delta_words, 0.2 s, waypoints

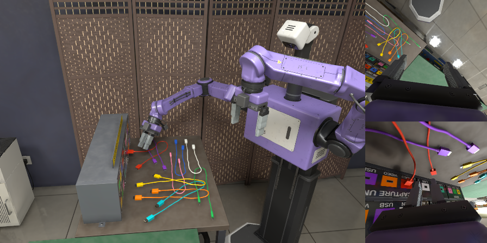R -186 736 1158, -38 79 -48, 78 0 -62, 26. L 215 411 778, 0 100 0, 59 0 -81, 94. Camera 821, 1 46 89, 100 -1 0

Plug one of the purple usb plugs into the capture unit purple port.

R right 15 down 1 near 4 ccw 19 L right 0
